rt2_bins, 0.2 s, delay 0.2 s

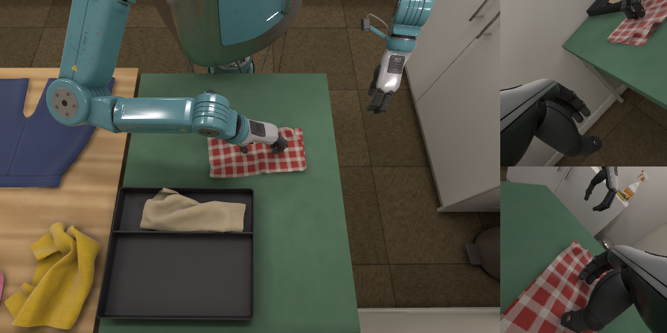R 411 -149 22, 0 1 -100, 44 90 1, 58, tips 15 8 124, 21 80 125, 4 83 125. L 455 181 39, 0 0 -100, -78 63 0, 36, tips 15 -22 125, 21 -72 125, 4 -72 125. Base. Camera 671 -352 699, -32 21 -93, 53 84 1

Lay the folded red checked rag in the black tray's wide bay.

0 128 128 128 128 128 128 111 128 129 128 128 128 128 128 128 128 128 128 128 128 128 128 159 128 128 128 128 128 128 128 128 128 128 128 128
